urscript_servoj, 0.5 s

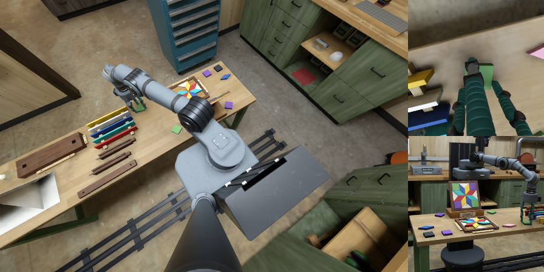R joints -12 -12 86 31 -21 75 -26, 679 246 23, 0 0 -100, 50 -87 0, 63. Torso joints 811. Base. Camera -12 139 838, 31 -19 -93, -52 -85 0
servoj([-0.2120, -0.2175, 1.5022, 0.5389, -0.3647, 1.3017, -0.4543])
rq_move(129)
set_torso([0.811])
set_base([0.000, 0.000, 0.0000])

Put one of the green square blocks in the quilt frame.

servoj([-0.1191, -0.3234, 1.3813, 0.7012, -0.3467, 1.2493, -0.4325])
rq_move(143)
